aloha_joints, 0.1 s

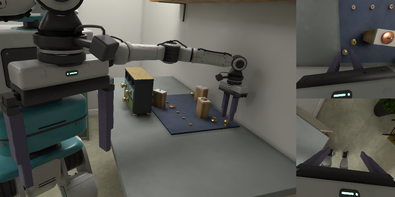R joints 116 28 -92 95 -66 97 -111, 430 -96 260, 0 0 -100, 0 -100 0, 128. L joints 74 81 -78 46 91 -86 34, 346 735 53, 0 0 -100, -94 35 0, 37. Torso joints 324. Base. Camera 735 -245 497, -63 69 -36, 72 69 6
[1.296, 1.418, -1.365, 0.800, 1.589, -1.498, 0.592, 0.29, 2.026, 0.481, -1.613, 1.665, -1.152, 1.697, -1.938, 1.00, 0.324, 0.000, 0.000, 0.000]

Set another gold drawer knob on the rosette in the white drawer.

[1.249, 1.418, -1.374, 0.811, 1.617, -1.446, 0.609, 0.29, 2.026, 0.481, -1.613, 1.665, -1.152, 1.697, -1.938, 1.00, 0.324, 0.000, 0.000, 0.000]
